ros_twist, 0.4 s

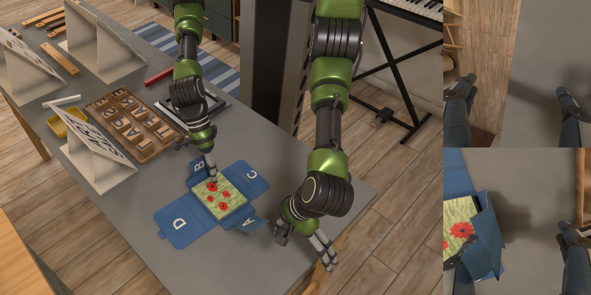R 429 20 38, -7 -13 -99, -45 -88 15, 126, tips 0 -75 145, 12 74 147, -12 73 147. L 550 386 53, 4 23 -97, -19 -95 -24, 126, tips 0 75 145, 12 -74 147, -12 -74 147. Base. Camera 970 446 845, -56 -37 -74, -51 86 -3

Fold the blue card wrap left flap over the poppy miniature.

right_twist: {linear: {x: 0.001, y: 0.000, z: -0.001}, angular: {x: 0.00, y: 0.00, z: 0.00}}
right_gripper: {position: 0.126}
right_thumb: {thumb_x: 0.000, thumb_y: 0.000, thumb_z: 0.000}
right_index: {index_x: 0.000, index_y: 0.000, index_z: 0.000}
right_middle: {middle_x: 0.000, middle_y: 0.000, middle_z: 0.000}
left_twist: {linear: {x: 0.001, y: -0.002, z: -0.002}, angular: {x: 0.00, y: 0.00, z: 0.00}}
left_gripper: {position: 0.126}
left_thumb: {thumb_x: 0.000, thumb_y: 0.000, thumb_z: 0.000}
left_index: {index_x: 0.000, index_y: 0.000, index_z: 0.000}
left_middle: {middle_x: 0.000, middle_y: 0.000, middle_z: 0.000}
cmd_vel: {linear: {x: 0.000, y: 0.000}, angular: {z: 0.000}}
